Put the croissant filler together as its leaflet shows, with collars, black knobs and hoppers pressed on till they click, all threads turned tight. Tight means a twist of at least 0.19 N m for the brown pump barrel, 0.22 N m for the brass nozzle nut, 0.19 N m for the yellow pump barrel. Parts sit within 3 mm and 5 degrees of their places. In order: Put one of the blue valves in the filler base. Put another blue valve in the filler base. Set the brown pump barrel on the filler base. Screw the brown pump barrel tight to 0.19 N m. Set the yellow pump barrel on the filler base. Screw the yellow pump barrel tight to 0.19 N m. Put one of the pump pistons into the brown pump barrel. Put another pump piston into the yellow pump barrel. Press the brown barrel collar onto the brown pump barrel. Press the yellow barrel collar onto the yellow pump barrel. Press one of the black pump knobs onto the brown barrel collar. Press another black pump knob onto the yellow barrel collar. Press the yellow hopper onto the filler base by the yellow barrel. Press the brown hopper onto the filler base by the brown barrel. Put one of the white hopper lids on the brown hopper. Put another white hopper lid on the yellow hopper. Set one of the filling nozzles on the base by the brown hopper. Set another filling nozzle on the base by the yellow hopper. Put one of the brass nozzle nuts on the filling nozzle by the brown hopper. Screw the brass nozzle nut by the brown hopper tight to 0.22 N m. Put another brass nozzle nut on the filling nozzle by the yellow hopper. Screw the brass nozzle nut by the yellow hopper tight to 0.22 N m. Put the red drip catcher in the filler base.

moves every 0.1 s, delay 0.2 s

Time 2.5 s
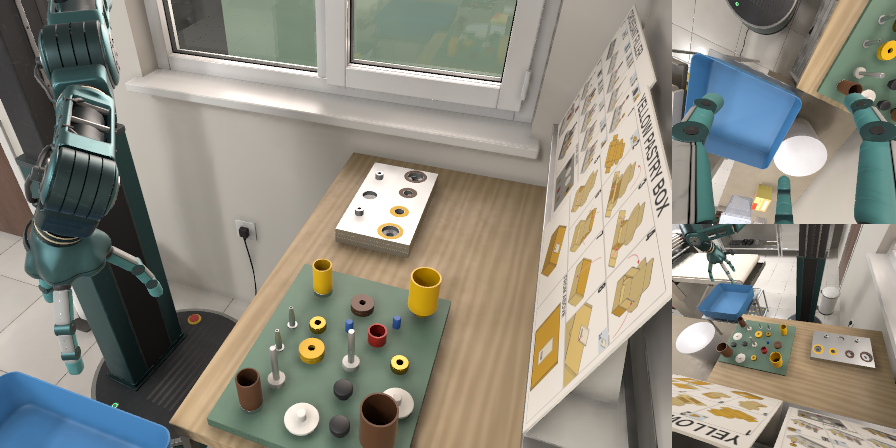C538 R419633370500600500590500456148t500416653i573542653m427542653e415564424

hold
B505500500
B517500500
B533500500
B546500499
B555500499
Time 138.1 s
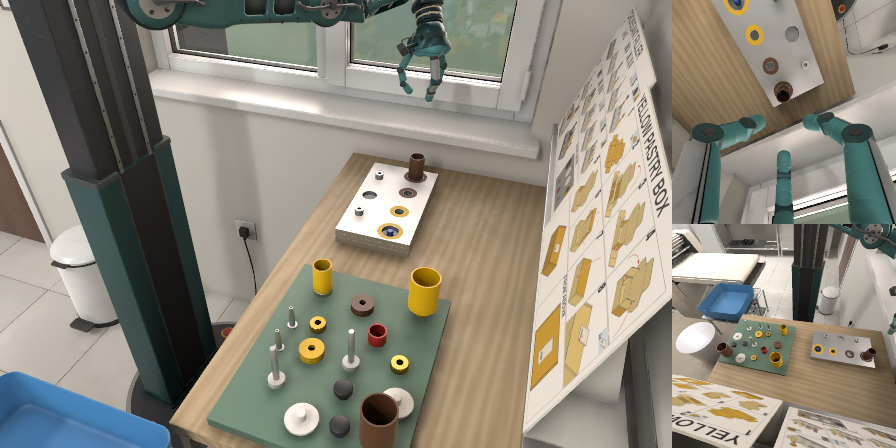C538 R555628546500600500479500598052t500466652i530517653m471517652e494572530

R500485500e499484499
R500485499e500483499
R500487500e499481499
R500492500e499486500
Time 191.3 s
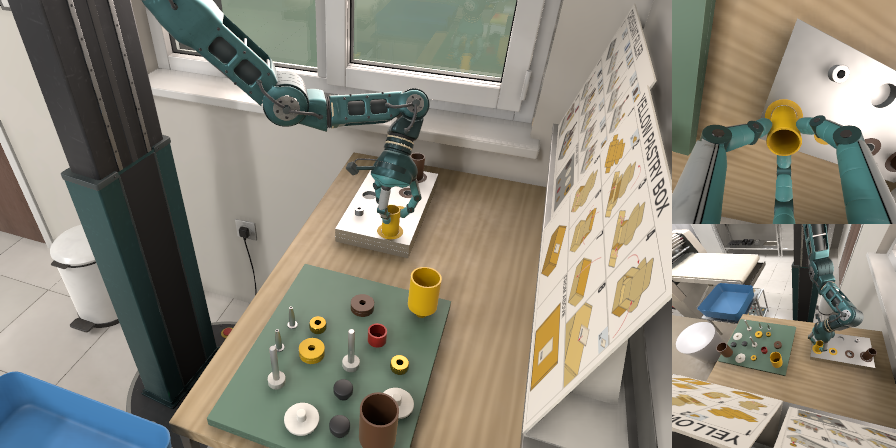C538 R533678487500600500547500588034t500475652i522513652m478513652e476612494

R501499501500459500500t500499500i501500500m498501500
R500500501500448500500t500499500i501501500m498501500
R499500500500445500500t500499499i501501499m497502500
R499500499500445500500t500498499i502501499
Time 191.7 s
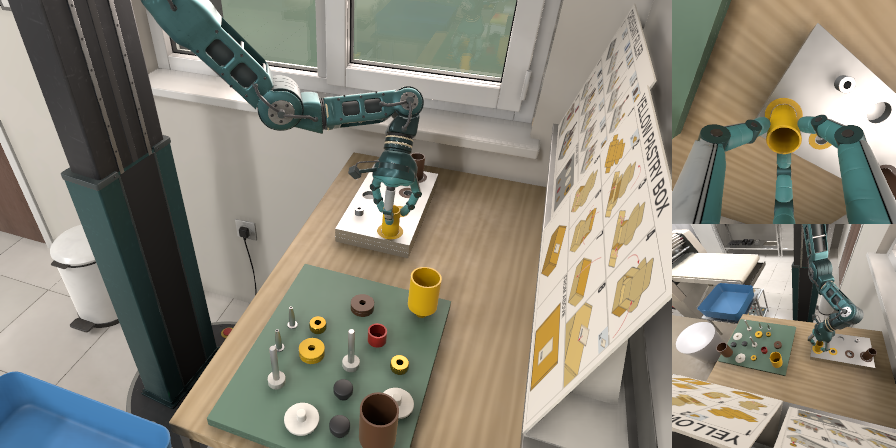C538 R534678487500600501510499599039t500472652i524514653m477513652e469618495

R499500499500449499500t500498499m498501500
R499500499499467499500t500499500
hold
R500501500500498500500t500499500
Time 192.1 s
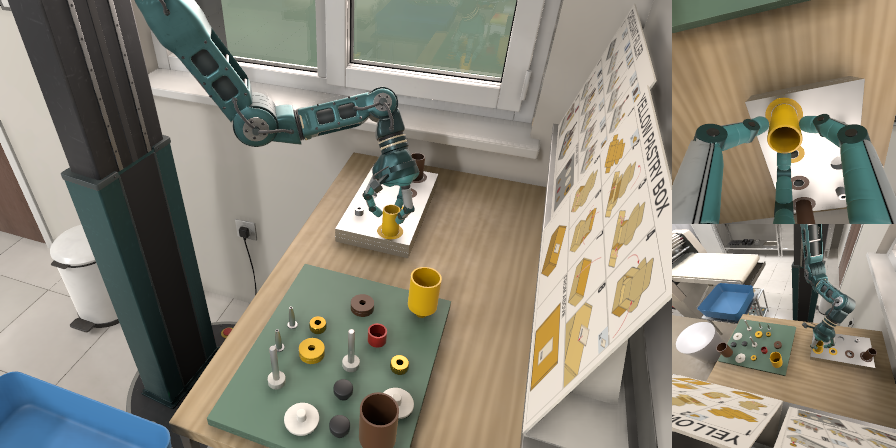C538 R533677487499600501445499584043t500470652i526515652m474515652e459623493

Rt500499500m499501500
Ri501500500
Rt500499501
hold
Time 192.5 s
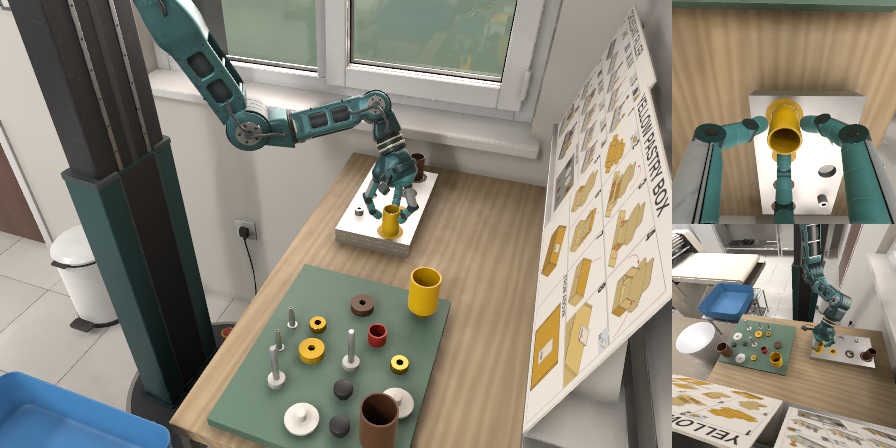C538 R533678487500600500436500577045t500469652i526515652m473515652e457624492

R499500500
hold
hold
R500500500
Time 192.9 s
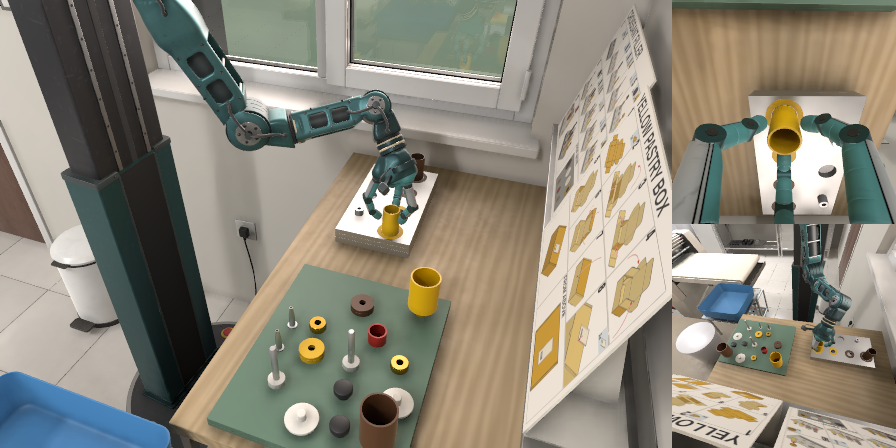C538 R533678487500600500436500577046t500468653i527516652m473516652e457624492

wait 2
Rt500505500i496498500m504498500
R500500500500501500500
Rt500505500m504498500
R500500500500504500500t500505500i496498500m504498500
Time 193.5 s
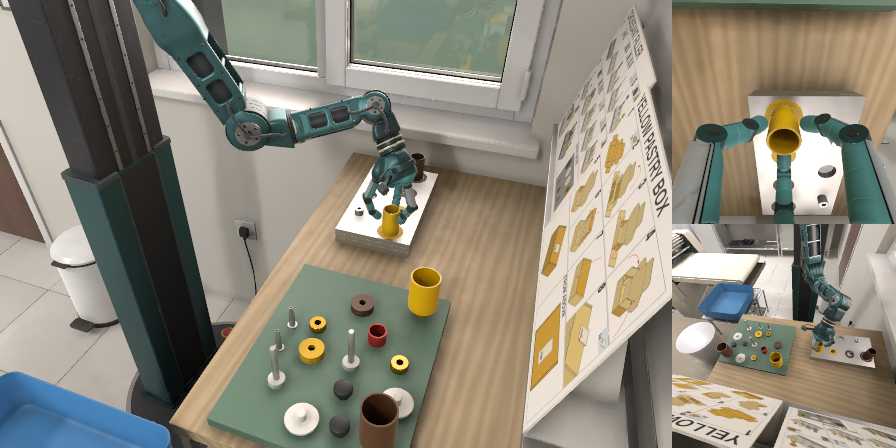C538 R533678487500600500436500577043t500471653i526515652m474515652e457624492

R500500500500520500500t500501500i496498500m504498500
R500500500500538500500t500503499i497498499m503498499
R500500500500547500500t500510496i490494496m511494495
R500500500500549500500t500516493i483490491m518489490
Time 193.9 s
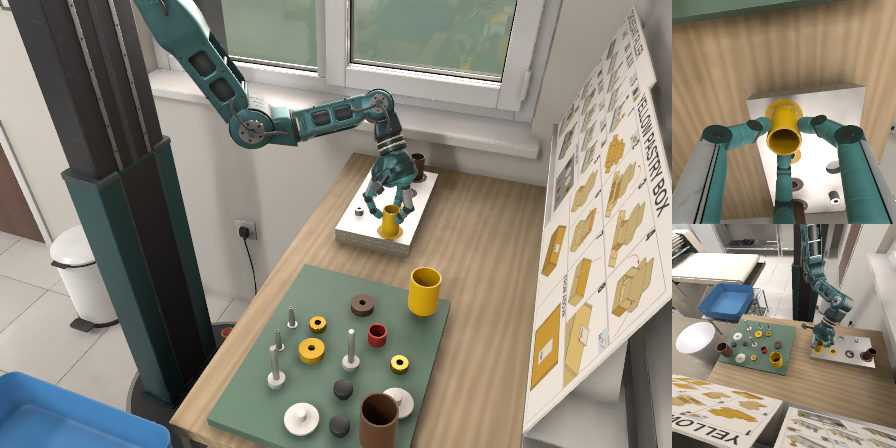C538 R533678487500600500460500592037t500473653i523513653m477514653e461622493

R500500500500549501500t500518492i481489489m520488489
R500499499500547501500i482489490m519489490
R500499500500535500500t500516493
R500499500500521500500
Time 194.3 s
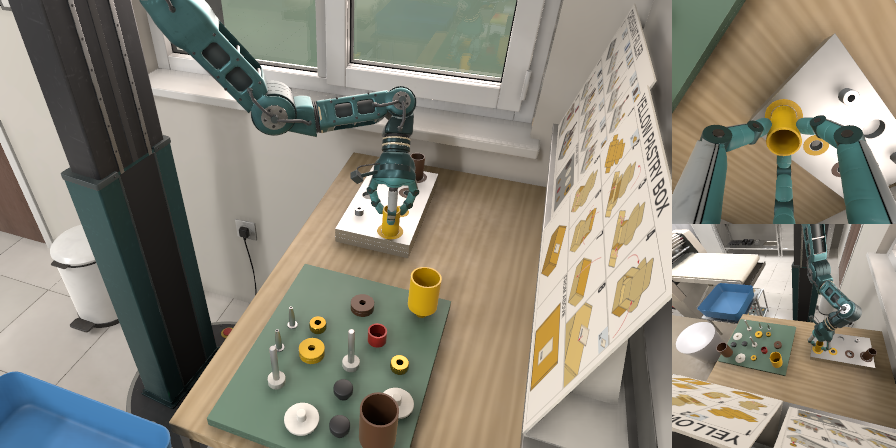C538 R533678487500600500527500596034t500475652i522513652m478512651e473615495

R500499500500512500500
R500499500500508500500
hold
hold
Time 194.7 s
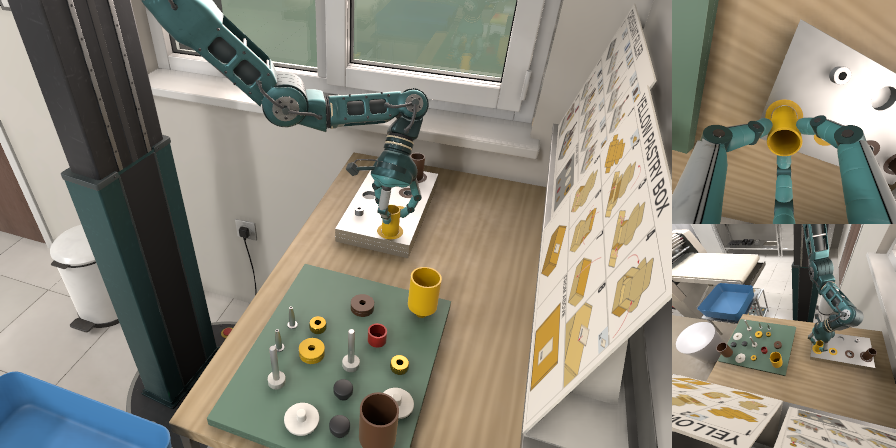C538 R533678487500600500546500589034t500476652i522513651m478513652e476612494

Rt500511495i486492493m515491493
R501499501500502500500t500504498i495497498m505497498
Rt500499500i501500500m499500500
Rt500499500m499501500
R500500500t500499500i501501500m498501500
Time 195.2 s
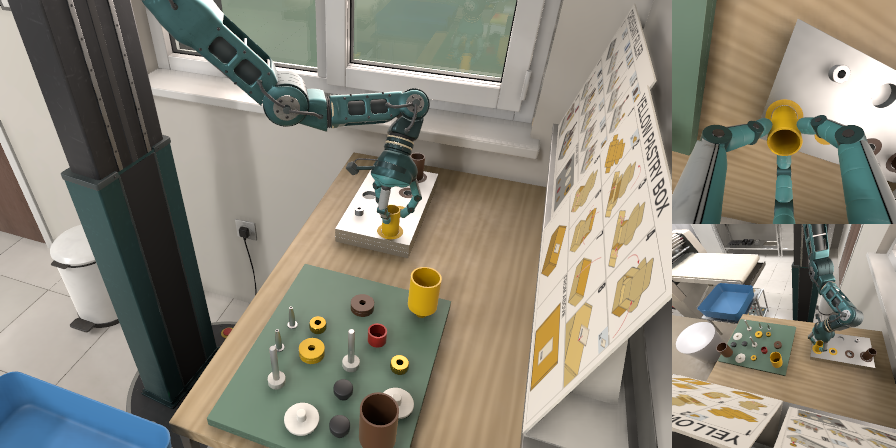C538 R533678487500600500548500588036t500474652i523513652m477513652e477611494

Rt500499500i501501500m498501500
Rt500494500i505503500m495503500
Rt500492500i506503500
Rt500494500i504502500
hold
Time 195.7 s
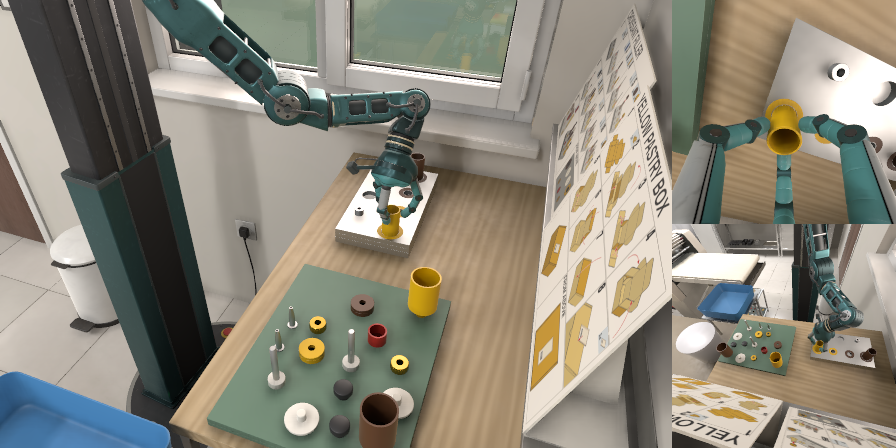C538 R533678487500600500549500587041t500472652i525515652m475515652e477611494

R500498500500499500500m499501500
R500495500500495500500
R499490500500490500500
R499485499500485500500
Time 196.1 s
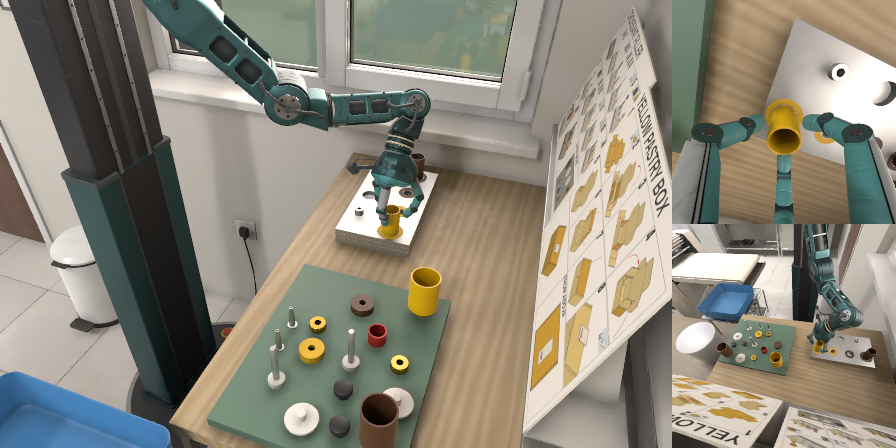C538 R533677487500600500547500588051t500466652i529517652m471517652e476612494

R498483494500482500500
R494484479500481500500
R490488462500482500500
R486491450500484500500
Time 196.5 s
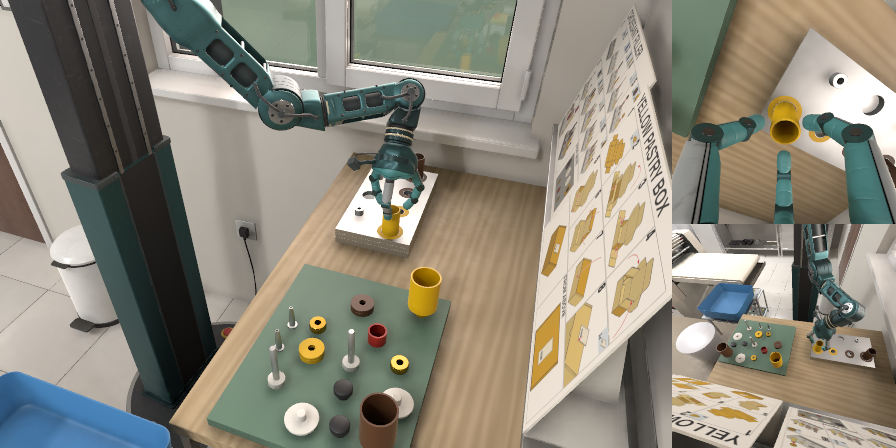C538 R533672486500600500530500595051t500466652i529517652m471517652e473615494

R485494445500485500500
R484496445500486500500
R485496445500487500500
R485497445499488500500
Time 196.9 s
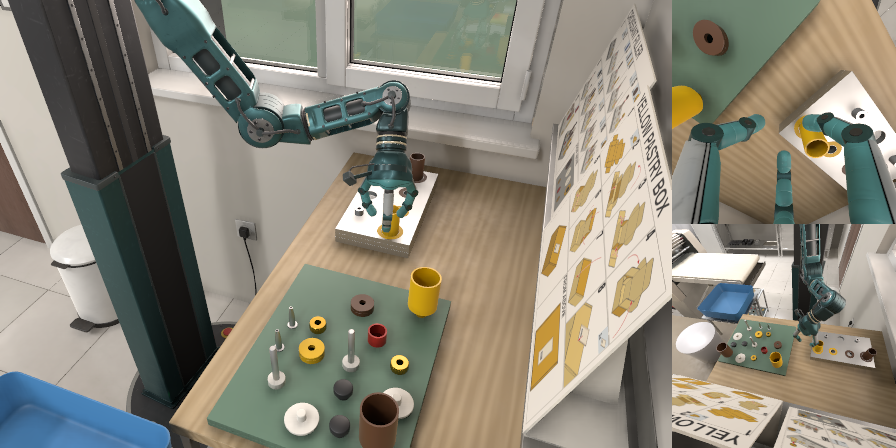C538 R527668464500600501504499600051t500466652i529517652m471517652e462622484

R485497444499488500500
R485497445499488500500
R484497444500488500500
R484498444500489500500
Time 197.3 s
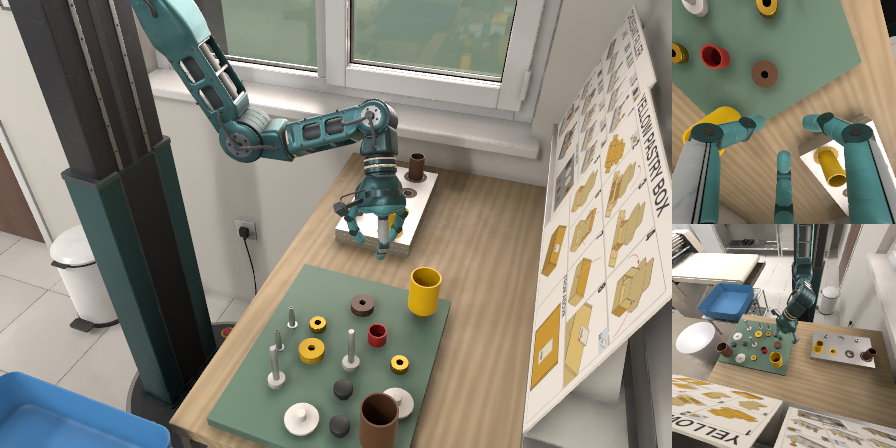C538 R520666441500600500486499599051t500466652i529517652m471517652e456624476

R485497444499489499500
R485498445499488500500
R485499446499488500500
R486501448499489500500
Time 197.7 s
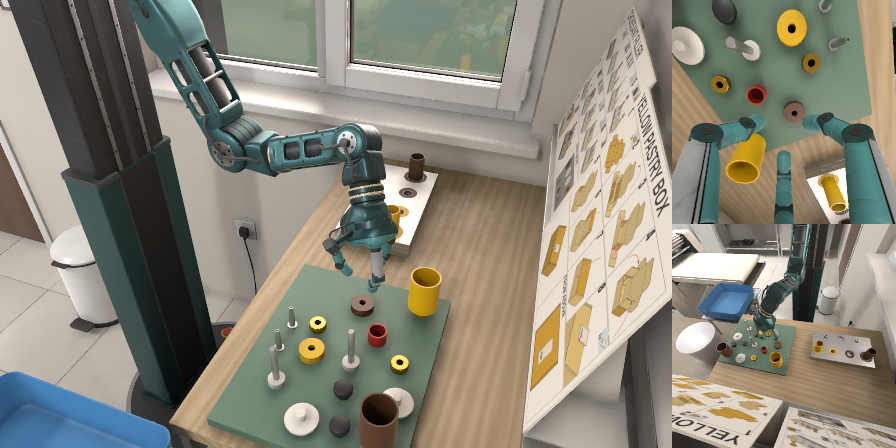C538 R514665421500600501472499596051t500466652i529517652m471517652e454624469

R487505455500491500500
R492509470500494500500
R496511486499497499500
R499507496
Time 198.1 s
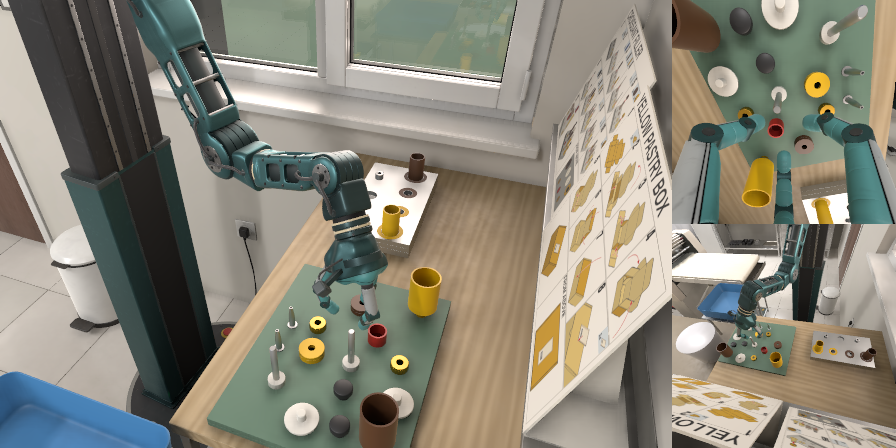C538 R508667398499600501456499590051t500466652i529517652m471517652e453620457

hold
R500499501500500500500
hold
hold
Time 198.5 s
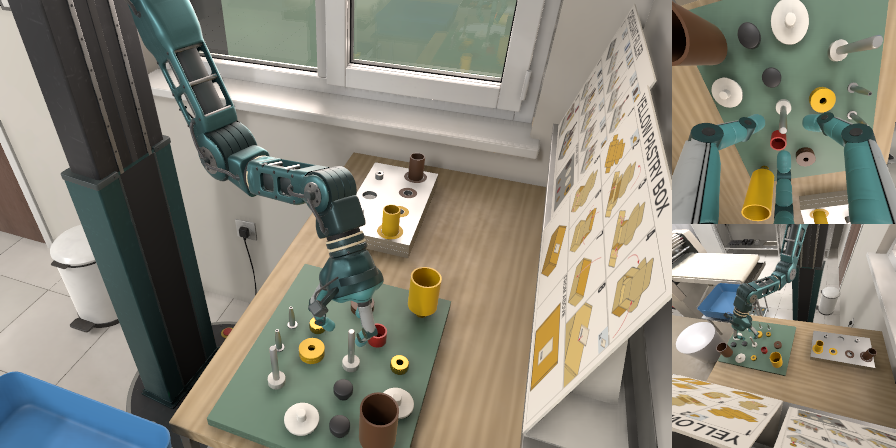C538 R507669396500600500455500589051t500466652i529517652m471517652e452620457

hold
hold
R501500501
hold
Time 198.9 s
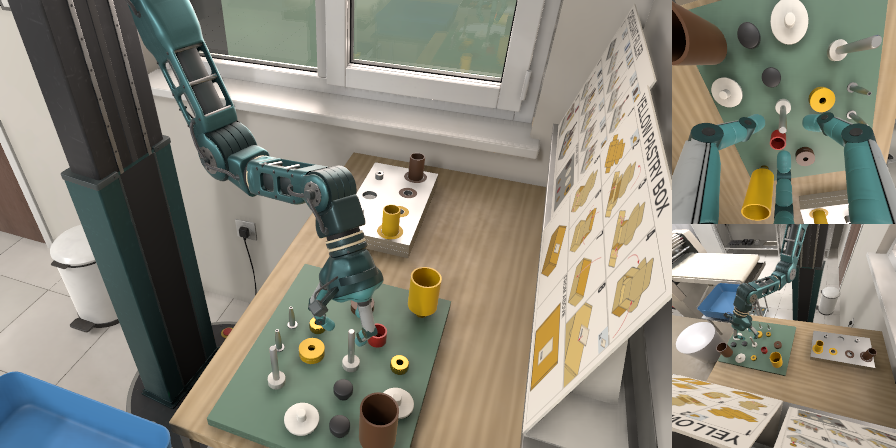C538 R507669396500600500455500589051t500466652i529517652m471517652e452620457

hold
hold
R501501500t500503500i498499500m502499500
R502503500t500509500i493496500m507496500
Rt500511500i491495500m509495500
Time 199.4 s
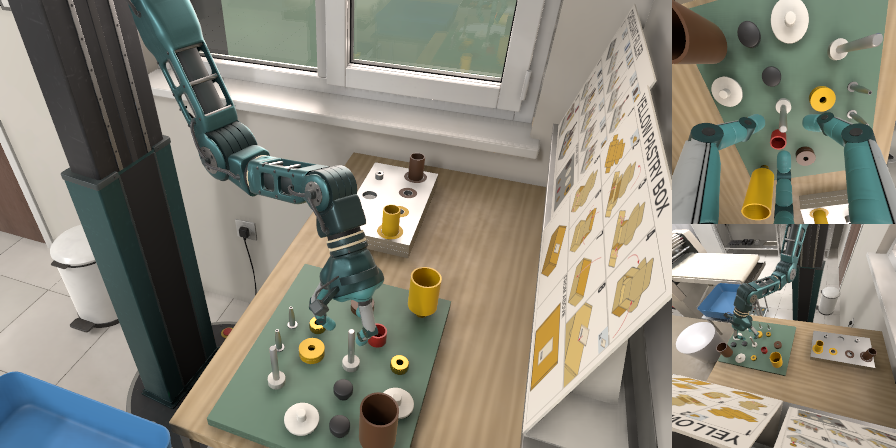C538 R507669396500600500455500589051t500466652i529517652m471517652e453620457

Rt500511500i491495500m509495500
R500502500t500502499i497499499m502499499
R500505500t500507497i491495496m509495496
R499509500t500502501i497499501m503499501
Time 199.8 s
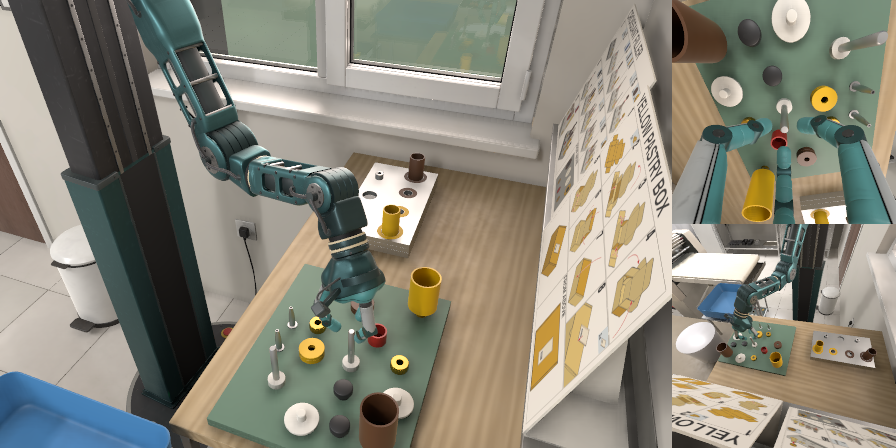C538 R508670396500600500455500589030t500478652i521512652m479512652e453620457

R499511500t500503499i496498499m504498499
R499511500t500507497i491495496m509495496
R500508500t500499501i501501501m499501501
Rt500504500i496498499m504498499
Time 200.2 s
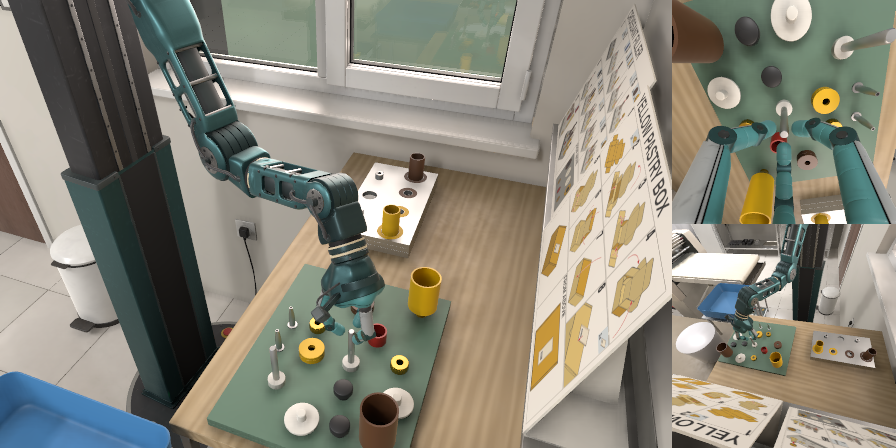C538 R508673396500600500455500589023t500480652i517510651m483510651e452620457

Rt500496503i505503504m495503504
hold
Rt500496501
Rt500502501i499499501m501499501
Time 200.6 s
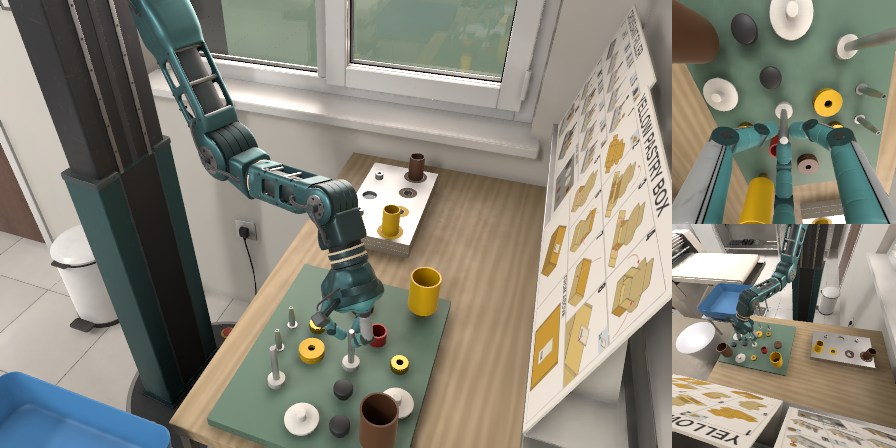C538 R508675396500600500455500589018t500483652i515508651m485509651e452620457

Rt500505500i496497500m504498500
R500500500500499500500i495497500m505497500
Rt500506500i495497500m505497500
R500500500500500500500t500505500i495497500m505497500
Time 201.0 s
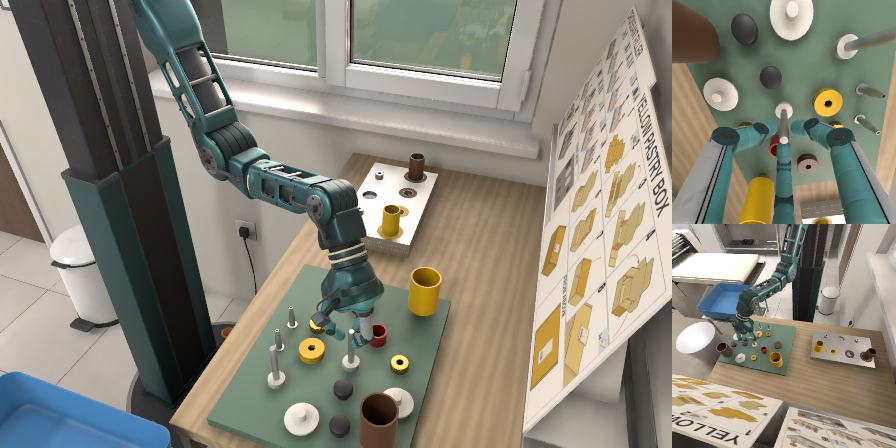C538 R508675396500600500455500589017t500484653i514508653m485509653e452621457

Rt500505500i495497500m505497500
Rt500502499i498499499m502499499
Rt500507496i490495494m509495494
R500499501t500513493i483490489m516491489
